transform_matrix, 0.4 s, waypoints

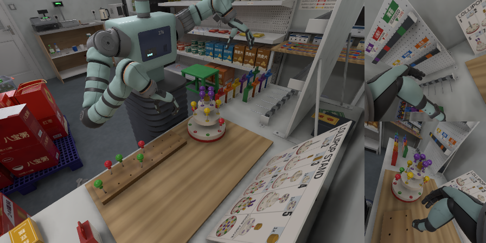R 371 -200 205, -19 7 -98, 68 73 -8, 40, tips 13 13 104, 18 65 105, 3 66 106. L 420 201 357, 0 0 -100, -87 -50 0, 81, tips 13 10 103, 18 -89 104, 3 -90 105. Base. Camera 838 -525 577, -60 52 -61, 69 72 -7
right matrix: -0.711 0.676 -0.194 0.371 0.677 0.732 0.072 -0.200 0.190 -0.080 -0.978 0.205; gripper: 0.040; thumb: 0.013 0.013 0.104; index: 0.018 0.065 0.105; middle: 0.003 0.066 0.106
left matrix: 0.500 -0.866 -0.003 0.420 -0.866 -0.500 -0.002 0.201 0.000 0.004 -1.000 0.357; gripper: 0.081; thumb: 0.013 0.010 0.103; index: 0.018 -0.089 0.104; middle: 0.003 -0.090 0.105
base: 0.000 0.000 0.000

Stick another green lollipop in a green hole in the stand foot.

right matrix: -0.710 0.678 -0.193 0.391 0.680 0.730 0.062 -0.343 0.184 -0.087 -0.979 0.132
left matrix: 0.500 -0.866 -0.003 0.420 -0.866 -0.500 -0.001 0.201 0.000 0.003 -1.000 0.357
